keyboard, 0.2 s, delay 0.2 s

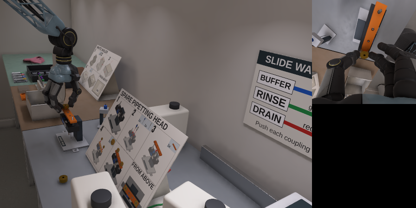R -351 436 1030, -1 100 0, -69 0 -72, 23, tips 0 -23 178, 30 46 178, 0 23 178, -30 46 178. Camera 592, 3 37 93, 100 -8 0

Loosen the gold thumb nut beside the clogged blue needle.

> z23 thumb 0 0 3
